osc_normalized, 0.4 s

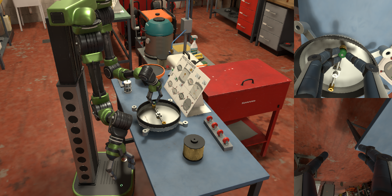R 256 -673 170, 22 -20 -96, 74 67 3, 75, tips 0 -46 145, 12 45 147, -12 46 146. L 411 -29 108, -4 -4 -100, 89 45 -6, 11, tips 0 15 145, 12 -15 147, -12 -11 146. Base. Camera 383 -1490 1099, -1 84 -55, 100 0 -2

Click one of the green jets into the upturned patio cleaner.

[0.000, 0.000, 0.000, 0.000, 0.000, 0.000, -0.20, 0.000, 0.000, 0.000, 0.000, 0.000, 0.000, 0.000, 0.000, 0.000, 0.005, 0.000, -0.044, 0.000, 0.000, 0.000, 1.00, 0.000, -0.009, -0.006, 0.000, 0.000, 0.000, 0.000, 0.000, 0.000, 0.000, 0.000, 0.000]
